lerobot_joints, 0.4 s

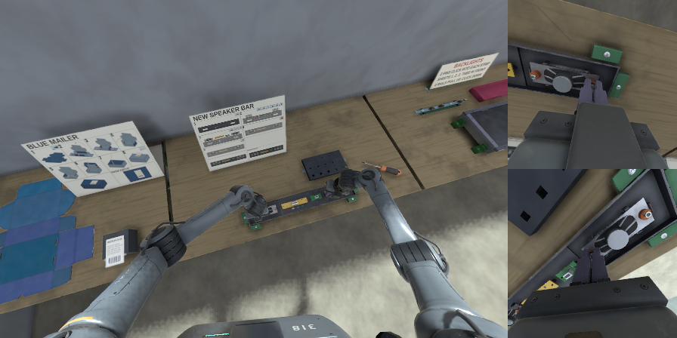R joints 15 34 -18 62 -62 -48 -95, 425 -404 37, 0 0 -100, -33 -94 0, 7. L joints 31 5 -70 64 -62 -55 -44, 348 -20 37, 0 1 -100, -22 98 0, 8. Torso joints 638. Base. Head -4 68. Camera 217 -4 946, 38 -3 -93, -7 -100 0
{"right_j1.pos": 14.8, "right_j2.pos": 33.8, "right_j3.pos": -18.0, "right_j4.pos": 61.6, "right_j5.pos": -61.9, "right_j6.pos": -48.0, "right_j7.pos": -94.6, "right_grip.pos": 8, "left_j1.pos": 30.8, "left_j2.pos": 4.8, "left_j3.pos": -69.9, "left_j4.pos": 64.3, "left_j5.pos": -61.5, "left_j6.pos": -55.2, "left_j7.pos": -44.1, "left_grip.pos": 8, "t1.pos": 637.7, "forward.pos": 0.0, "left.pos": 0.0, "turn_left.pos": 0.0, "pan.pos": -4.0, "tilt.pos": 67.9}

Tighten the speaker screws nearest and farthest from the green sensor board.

{"right_j1.pos": 10.2, "right_j2.pos": 25.4, "right_j3.pos": -0.7, "right_j4.pos": 62.5, "right_j5.pos": -59.0, "right_j6.pos": -60.0, "right_j7.pos": -57.4, "right_grip.pos": 1, "left_j1.pos": 39.6, "left_j2.pos": 4.9, "left_j3.pos": -84.9, "left_j4.pos": 64.1, "left_j5.pos": -61.6, "left_j6.pos": -43.6, "left_j7.pos": -76.1, "left_grip.pos": 0, "t1.pos": 637.8, "forward.pos": 0.0, "left.pos": -0.1, "turn_left.pos": 0.0, "pan.pos": -4.0, "tilt.pos": 67.9}
